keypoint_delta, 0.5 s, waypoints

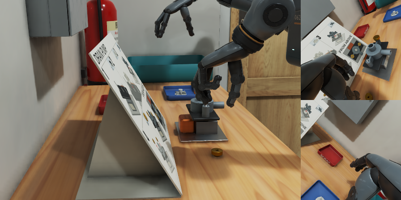R 89 108 1289, 0 100 0, -98 0 -19, 96, tips 17 -13 122, 29 106 123, 6 107 125, -18 107 121. L 148 207 756, -1 100 0, 85 1 -53, 37, tips 17 -20 124, 26 -74 125, 6 -73 124, -13 -40 66. Camera 341, 0 27 96, 100 2 0

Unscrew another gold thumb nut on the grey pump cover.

R500500500499500500499501500 L493486555457500472549499534t500501500i500500500m500500500r500500500
